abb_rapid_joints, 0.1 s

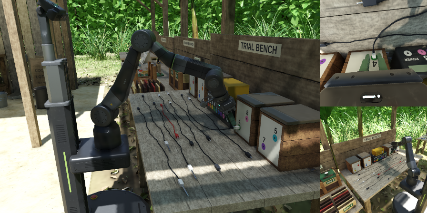R joints 22 39 69 12 50 -28, 648 -264 79, 42 1 -91, -1 100 0, 23. Torso joints 325. Base. Camera 152 -1291 512, 15 94 -30, 99 -17 -3
MoveAbsJ [21.7,38.9,68.5,12.1,50.0,-28.0], vmax, fine, tool0;
g_MoveTo 22.8;
Set_torso [325.1];
Set_base [0.0,0.0,0.0];

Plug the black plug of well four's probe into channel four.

MoveAbsJ [20.6,34.3,71.6,12.5,51.9,-29.2], vmax, fine, tool0;
Set_base [0.2,0.0,0.0];
